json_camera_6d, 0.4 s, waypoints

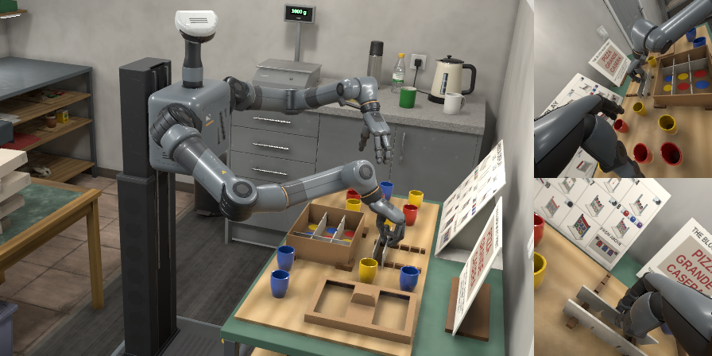R 350 179 1783, -5 93 37, 95 16 -27, 0, tips 16 39 123, 24 52 125, 6 52 124, -13 40 63. L 343 -79 2022, -6 92 38, -44 -36 82, 96, tips 17 13 122, 29 -106 123, 6 -107 125, -13 -40 67. Base. Camera 878, 5 -93 -37
{"right": {"position": [0.350, 0.179, 1.783], "rotation": [0.315, -0.341, 0.886, 0.948, 0.164, -0.274], "gripper": 0.000, "thumb": [0.016, 0.039, 0.123], "index": [0.024, 0.052, 0.125], "middle": [0.006, 0.052, 0.124], "ring": [-0.013, 0.040, 0.063]}, "left": {"position": [0.343, -0.079, 2.022], "rotation": [-0.896, 0.120, -0.428, -0.441, -0.363, 0.821], "gripper": 0.096, "thumb": [0.017, 0.013, 0.122], "index": [0.029, -0.106, 0.123], "middle": [0.006, -0.107, 0.125], "ring": [-0.013, -0.040, 0.067]}, "base": [0.000, 0.000, 0.000]}

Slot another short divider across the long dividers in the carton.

{"right": {"position": [0.345, 0.125, 1.764], "rotation": [0.263, -0.341, 0.902, 0.963, 0.142, -0.227], "gripper": 0.000, "thumb": [0.022, 0.071, 0.106], "index": [0.022, 0.032, 0.115], "middle": [0.006, 0.035, 0.114], "ring": [-0.013, 0.040, 0.058]}, "left": {"position": [0.342, -0.080, 2.022], "rotation": [-0.896, 0.120, -0.428, -0.441, -0.363, 0.821], "gripper": 0.096, "thumb": [0.017, 0.013, 0.122], "index": [0.029, -0.106, 0.123], "middle": [0.006, -0.107, 0.125], "ring": [-0.013, -0.040, 0.067]}, "base": [0.000, 0.000, 0.000]}
